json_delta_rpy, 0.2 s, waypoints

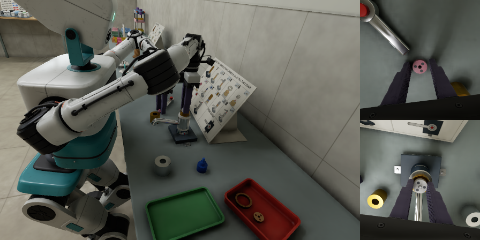R 427 61 139, 0 0 -100, 19 -98 0, 27. L 326 260 13, 0 0 -100, 53 -85 0, 39. Base. Camera 329 -649 530, 10 84 -53, 99 -6 9

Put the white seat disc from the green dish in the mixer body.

{"right": {"position": {"x": 0.0, "y": 0.1, "z": 0.0}, "grip": 0.33}, "left": {"position": {"x": 0.1, "y": 0.0, "z": 0.5}, "grip": 0.00}}
